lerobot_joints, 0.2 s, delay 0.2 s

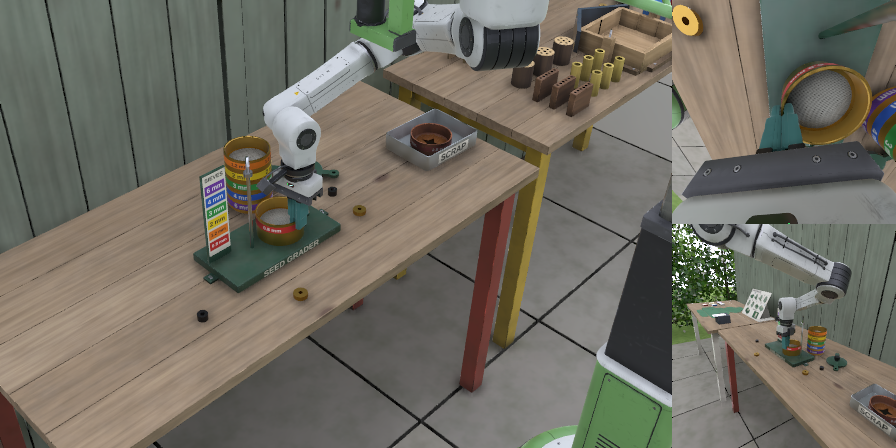R joints 32 70 -117 101 -116 69 -22, 668 148 73, 0 0 -100, 98 17 0, 4. Torso joints 574. Base. Camera -408 1129 1201, 55 -56 -62, -71 -71 1
{"j1.pos": 32.0, "j2.pos": 69.9, "j3.pos": -117.3, "j4.pos": 100.5, "j5.pos": -116.5, "j6.pos": 68.7, "j7.pos": -21.6, "grip.pos": 4, "t1.pos": 573.8, "forward.pos": 0.0, "left.pos": 0.0, "turn_left.pos": 0.0}

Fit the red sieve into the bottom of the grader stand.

{"j1.pos": 32.0, "j2.pos": 69.9, "j3.pos": -117.3, "j4.pos": 100.5, "j5.pos": -116.6, "j6.pos": 68.6, "j7.pos": -21.6, "grip.pos": 21, "t1.pos": 573.8, "forward.pos": 0.2, "left.pos": -0.2, "turn_left.pos": 0.0}
